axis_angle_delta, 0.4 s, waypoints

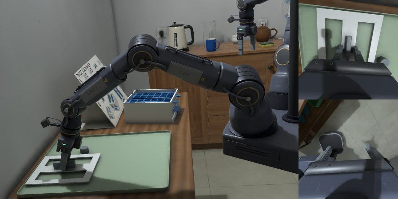R 347 -378 255, 0 0 -100, 0 -100 0, 110. L 566 579 30, 25 19 -95, 61 -79 0, 34. Base. Camera -455 1190 612, 65 -69 -31, -75 -66 -10

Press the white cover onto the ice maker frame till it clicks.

right position: 0.0 0.0 0.0; rotation: 0.42 -0.91 0.05 0.1
left position: 0.0 0.0 0.0; gripper: 0.3
base: 0.0 0.0 0.0
